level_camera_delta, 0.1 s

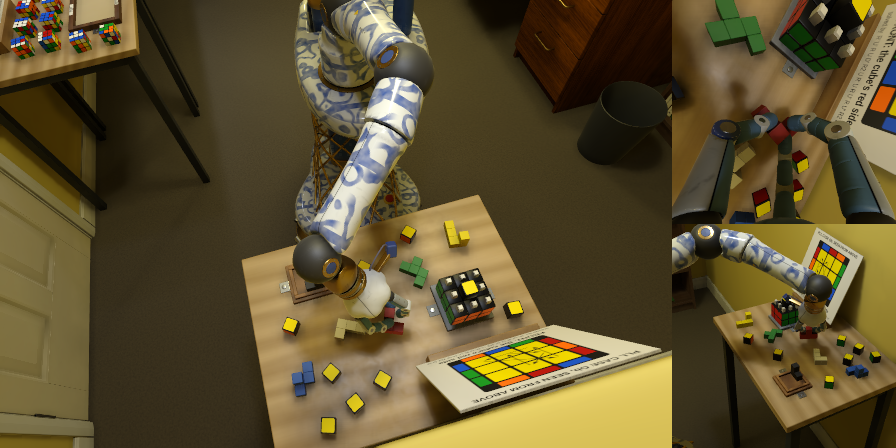R 51 805 228, 49 87 -9, 27 -25 -93, 16, tips 0 -17 146, 11 7 144, -15 10 146. Camera 879, -6 88 47, 100 7 0

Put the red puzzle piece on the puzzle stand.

R497492501500502500486t500504498i500500500m504494497
